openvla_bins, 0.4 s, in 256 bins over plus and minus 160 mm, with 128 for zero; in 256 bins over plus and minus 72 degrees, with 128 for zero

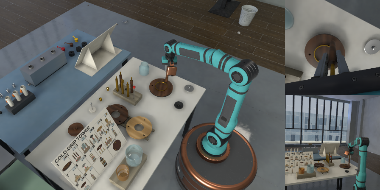R 198 -194 1759, -2 66 76, 100 -4 6, 21. Base. Camera 1340, 2 -66 -75

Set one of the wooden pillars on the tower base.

128 128 128 126 183 190 23 128 128 128
